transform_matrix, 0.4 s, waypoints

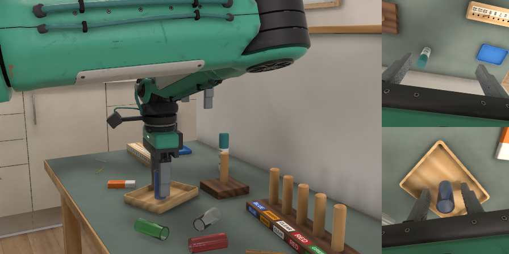R 487 51 31, -1 0 -100, 15 99 0, 52. L 660 214 176, 0 0 -100, 0 100 0, 110. Camera 147 -734 338, 45 87 -21, 88 -47 0
right matrix: -0.989 0.146 -0.007 0.487 0.146 0.989 0.002 0.051 0.008 0.001 -1.000 0.031; gripper: 0.052
left matrix: -1.000 -0.001 -0.002 0.660 -0.001 1.000 0.000 0.214 0.002 0.000 -1.000 0.176; gripper: 0.110

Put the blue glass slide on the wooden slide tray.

right matrix: -0.989 0.146 -0.007 0.486 0.146 0.989 0.003 0.052 0.007 0.002 -1.000 0.037; gripper: 0.060
left matrix: -1.000 -0.001 -0.001 0.660 -0.001 1.000 0.000 0.214 0.001 0.000 -1.000 0.176
